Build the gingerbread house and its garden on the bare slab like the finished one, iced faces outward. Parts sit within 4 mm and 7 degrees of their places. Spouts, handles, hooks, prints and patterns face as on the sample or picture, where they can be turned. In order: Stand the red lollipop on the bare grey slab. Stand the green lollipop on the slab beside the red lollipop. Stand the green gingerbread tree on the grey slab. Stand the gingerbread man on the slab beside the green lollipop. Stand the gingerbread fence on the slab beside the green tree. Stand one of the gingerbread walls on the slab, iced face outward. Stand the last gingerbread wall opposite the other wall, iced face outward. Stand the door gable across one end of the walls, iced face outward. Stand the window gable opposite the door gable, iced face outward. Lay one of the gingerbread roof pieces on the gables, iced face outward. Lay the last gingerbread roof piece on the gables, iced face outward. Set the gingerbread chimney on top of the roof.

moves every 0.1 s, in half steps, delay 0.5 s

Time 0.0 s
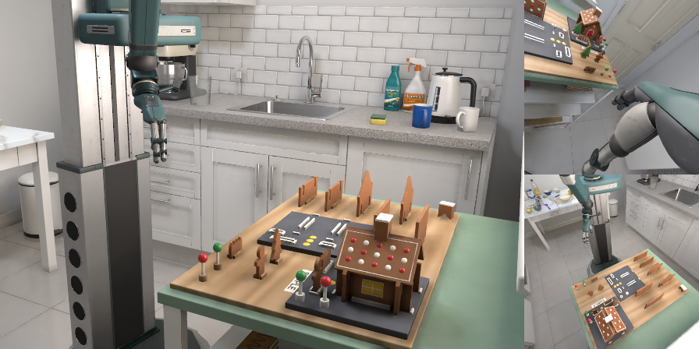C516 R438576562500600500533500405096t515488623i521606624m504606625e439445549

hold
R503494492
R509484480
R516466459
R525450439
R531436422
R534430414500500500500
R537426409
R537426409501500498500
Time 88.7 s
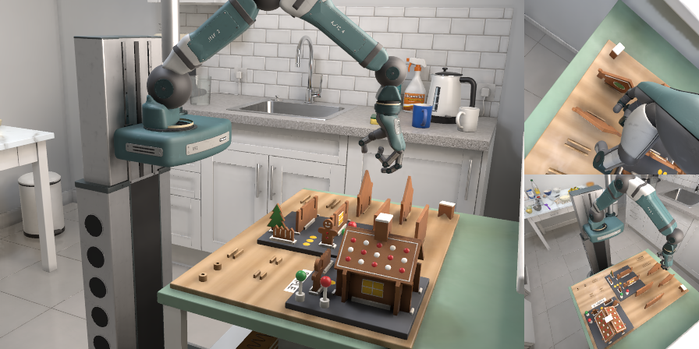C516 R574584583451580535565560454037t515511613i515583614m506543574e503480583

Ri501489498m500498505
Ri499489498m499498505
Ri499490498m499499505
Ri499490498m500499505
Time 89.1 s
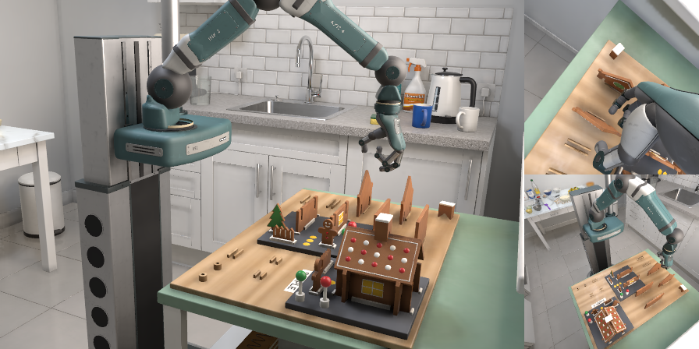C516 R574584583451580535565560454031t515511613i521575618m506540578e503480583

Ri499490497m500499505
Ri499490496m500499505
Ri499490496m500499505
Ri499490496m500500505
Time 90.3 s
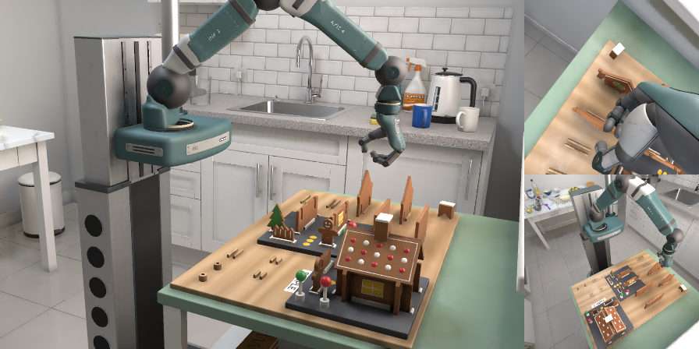C516 R574584583451580535565560454010t515511613i520536606m506536598e503480583

R500534500
R500552500
R500560500
R500552500
R500536500
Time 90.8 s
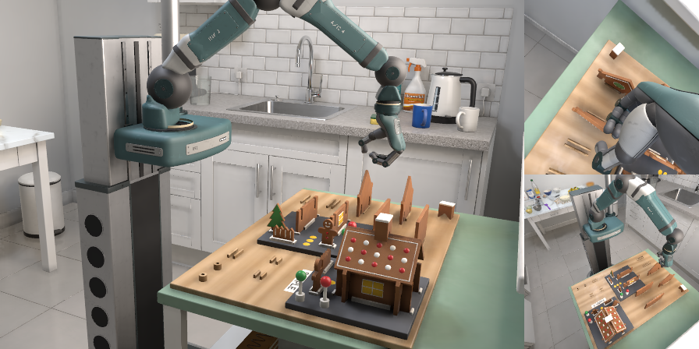C516 R574585583451580535565560454009t515511613i520534605m505536603e503480583

R498518499
hold
hold
hold
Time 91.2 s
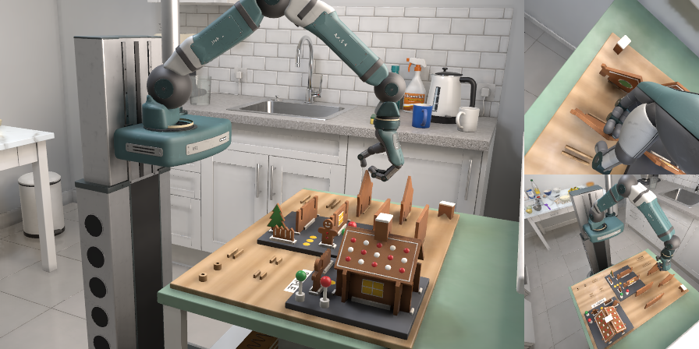C516 R574595583451580535565560454009t515511613i520534605m505536603e506484583

Rt494507500
hold
Rt495507500
Rt497506500m500501501
Rt498506500
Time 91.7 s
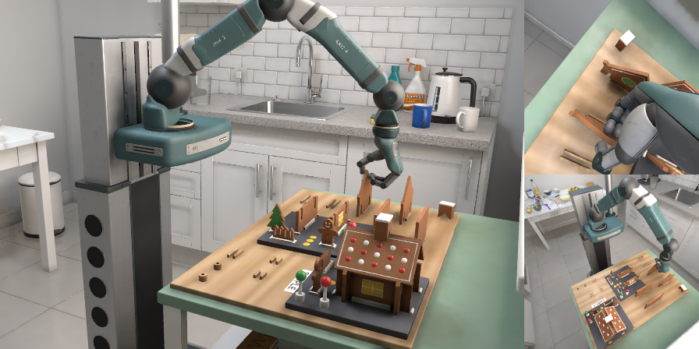C516 R574599583451580535565560454009t515511613i520534605m505536603e508486582

Rt498506500i500499499
hold
Rm500499500
Rt499503499
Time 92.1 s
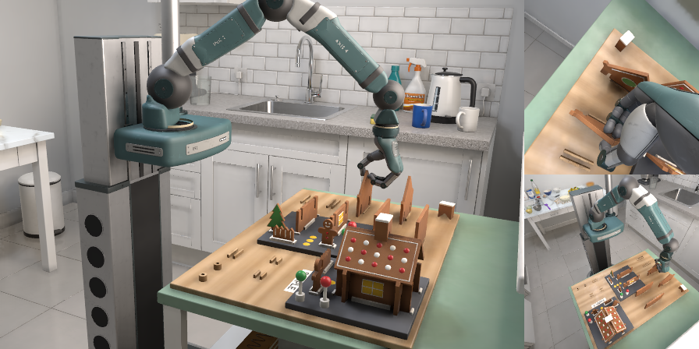C516 R574599583451580535565560454004t510517614i520535605m505537603e508486582

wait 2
R500488500
R501472498
R496446494500494500500
R488426485500484500500
R472416465500464500500
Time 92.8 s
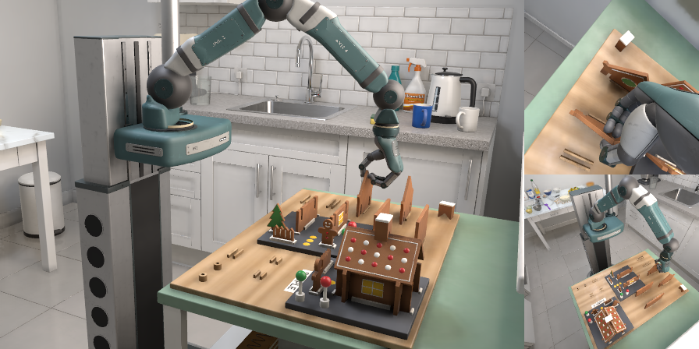C516 R574598583451580535565560454002t509519616i520535605m505537603e508486582

R456424445499444502500
R441448431499428502500i500499500
R433472424499418502500
R428486420500412500500
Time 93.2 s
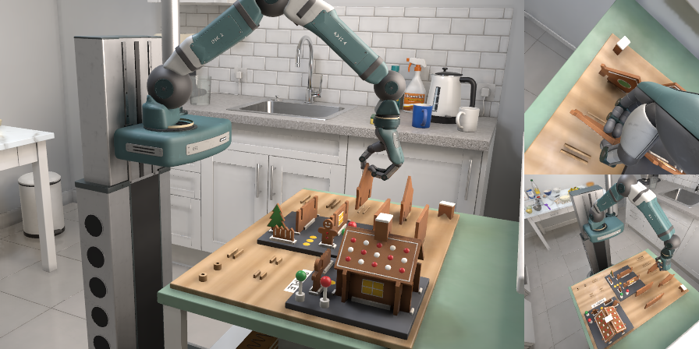C516 R574591582450580533567560456002t509519616i520535605m505537604e506483583

R425492417500412500500
R421494416499414502500
R420494418499414502500
R422498420499416502500
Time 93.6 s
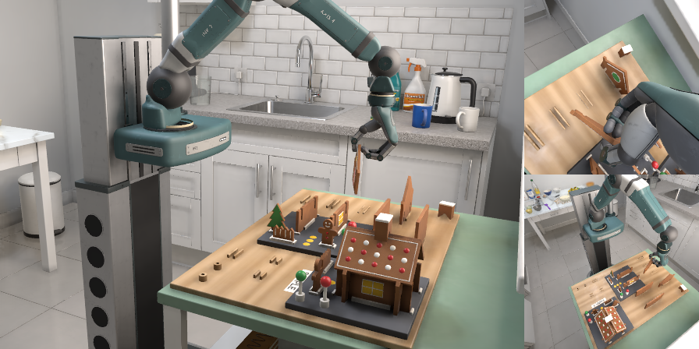C516 R562577568440580505580560493002t509519616i520535606m505537604e494473578

R429504425499424502500
R449512445499444502500
R469520466500466500500
R486514485500484500500
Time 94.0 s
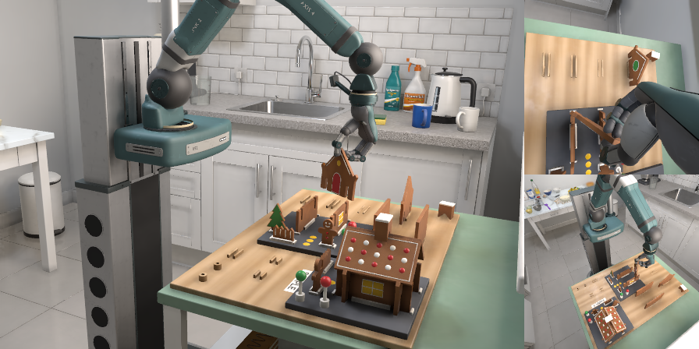C516 R548576551446580474572560535002t509519616i520535606m505537604e488469575

R495506496
hold
hold
R502500511501496503500
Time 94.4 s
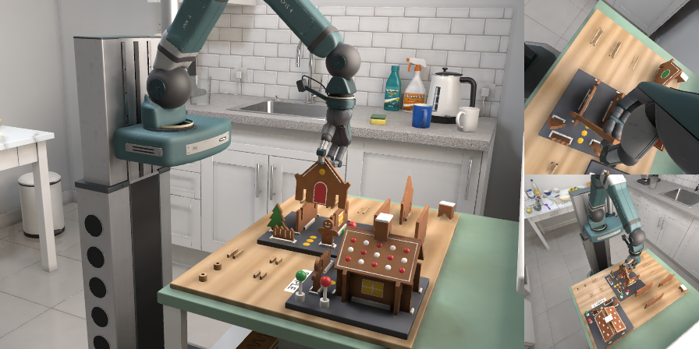C516 R536577537464580452548560564002t509519616i520535606m505537604e480465572

R504500520501492504500
R502500518501494503500
hold
hold
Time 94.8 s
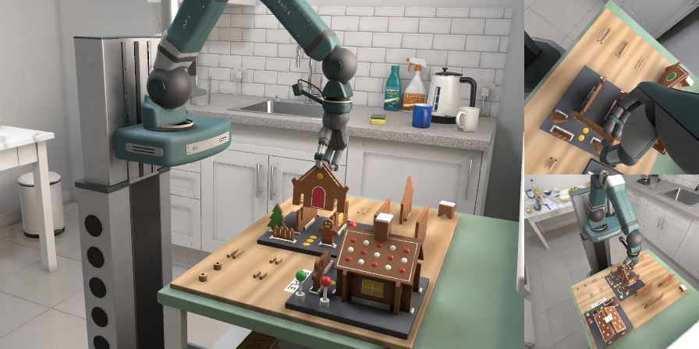C516 R535579535466580450545560566002t509519616i520535606m505537604e480465571

hold
R499508497
R499520497
R499530496
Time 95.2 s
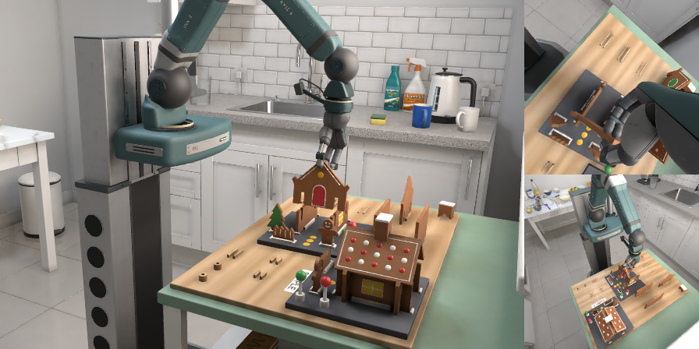C516 R535579538467580450542560568002t509519616i520535606m505537604e480465572

R499536497
R497534497
R499528497
R499524497
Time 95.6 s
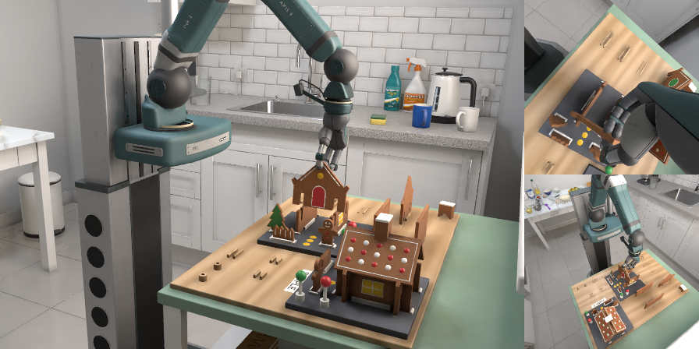C516 R535580538467580450542560568002t509519616i520535606m505537604e480465572

R498522499
R498522499
R499522497
R501522498
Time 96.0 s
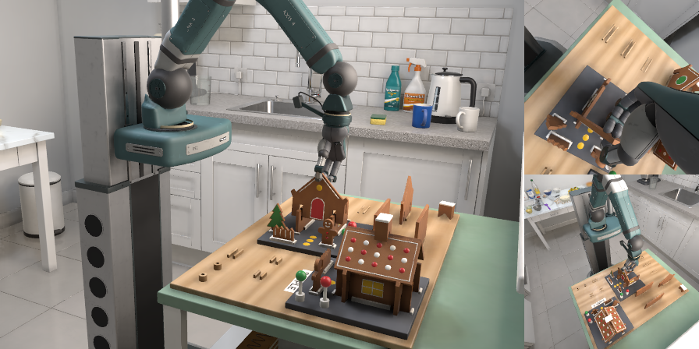C516 R535587537466580450542560568002t509519616i520535606m505537604e484468570

R501520498
R500514500
hold
hold
